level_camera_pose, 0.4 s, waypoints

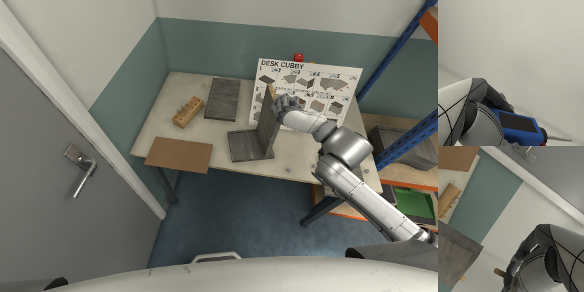R 199 428 468, -7 0 100, -99 -9 -7, 0, tips 18 42 123, 20 59 124, 7 48 70, -11 45 62. L -29 -179 600, -57 59 57, -8 65 -75, 35, tips 14 -24 133, 23 -75 136, 7 -75 136, -12 -67 132. Base. Head -5 56. Camera 1571, 0 83 56, 100 0 0
R550607367493500600401491493000t500500500i500500500m500500500r500500500 L493455400443559557492565425035t500500500i500500500m500500500r500500500 B500500500 E500500

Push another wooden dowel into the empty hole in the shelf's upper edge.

R550609367470500596405491470000t501506498i501495498 L493455400443559557492565425020t511441466i498536484m499522491r501506498
